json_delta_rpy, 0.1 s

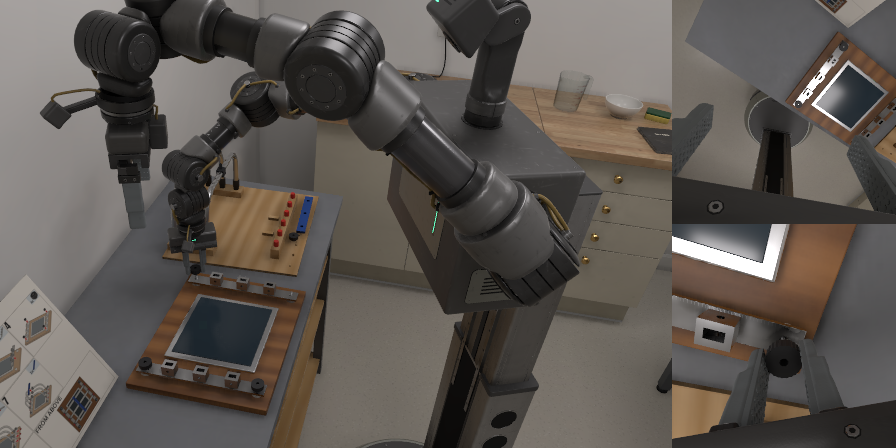R 545 -370 68, 0 0 -100, 99 12 0, 26. L 594 98 594, 0 0 -100, 0 -100 0, 110. Base. Camera 502 821 1054, -21 -79 -58, -98 21 7

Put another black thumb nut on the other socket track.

{"right": {"position": {"x": -0.8, "y": -0.2, "z": -1.9}, "grip": 0.00}}
